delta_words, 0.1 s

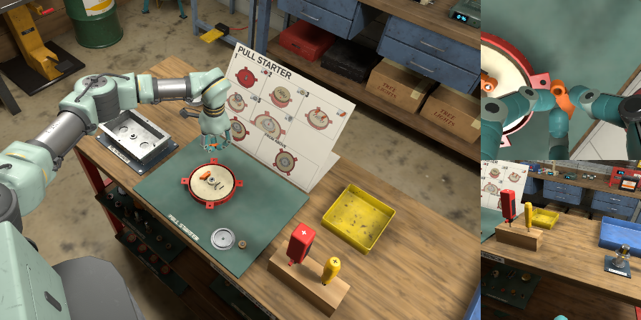R 140 638 -132, 42 12 90, 82 38 -43, 142, tips 0 -82 147, 71 41 147, -71 41 147. L -51 869 744, 0 100 1, -29 -1 96, 12, tips 0 17 146, 11 -8 145, -9 -8 144. Base. Camera 950, 2 78 62, 100 -3 0

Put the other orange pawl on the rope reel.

R right 1 tipaway 0 L right 12 up 3 near 64 tipnear 1 cw 4 close 12t500493497i497504498m503504498 B500500500
